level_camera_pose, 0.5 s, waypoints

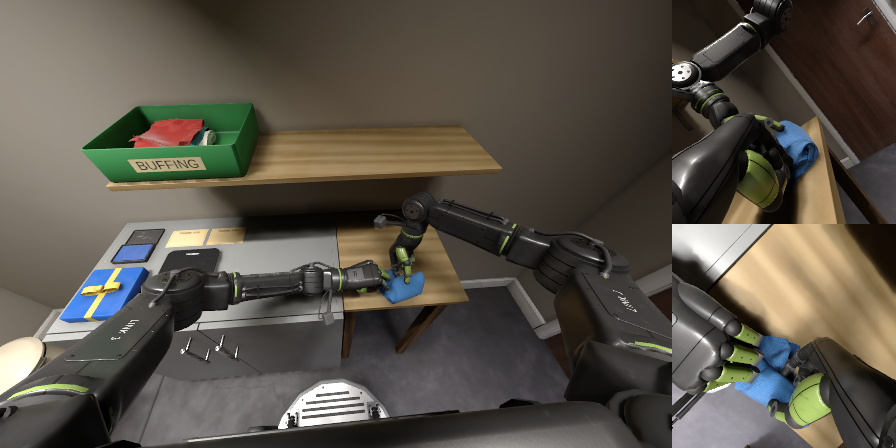R 193 595 320, 11 64 -76, -20 76 62, 20, tips 15 23 124, 15 72 126, 6 44 74, -10 41 66, -21 40 59. L 142 615 298, 66 75 10, -74 66 -10, 0, tips 21 -44 80, 17 -50 125, 6 -43 74, -10 -40 66, -22 -38 60. Base. Camera 1441, 0 75 67, 100 0 0
R548649330511564424480576562020t500500500i500500500m500500500r500500500l500500500 L536654325566575510426566490000t500500500i500500500m500500500r500500500l500500500 B500500500

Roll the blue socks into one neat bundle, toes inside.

R549647332503569428479571567019i500499500 Lt500499501i500502499
